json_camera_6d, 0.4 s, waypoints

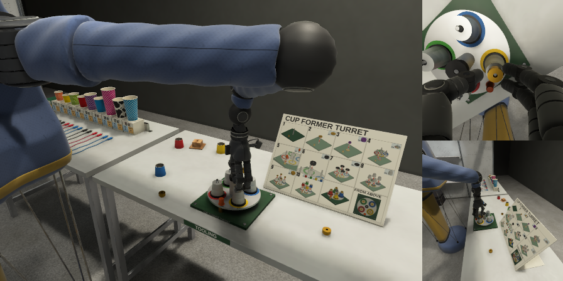R 98 153 1096, 1 92 40, 26 38 -89, 31, tips 0 -27 176, 15 26 178, -15 26 178. Base. Camera 710, -2 -91 -40
{"arm": {"position": [0.098, 0.153, 1.096], "rotation": [0.966, -0.117, 0.232, 0.259, 0.384, -0.886], "gripper": 0.031, "thumb": [0.000, -0.027, 0.176], "index": [0.015, 0.026, 0.178], "middle": [-0.015, 0.026, 0.178]}, "base": [0.000, 0.000, 0.000]}

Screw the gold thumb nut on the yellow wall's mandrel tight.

{"arm": {"position": [0.097, 0.154, 1.094], "rotation": [0.508, -0.353, 0.786, 0.861, 0.191, -0.471], "gripper": 0.032, "thumb": [0.000, -0.028, 0.176], "index": [0.015, 0.026, 0.178], "middle": [-0.015, 0.027, 0.179]}, "base": [0.000, 0.000, 0.000]}
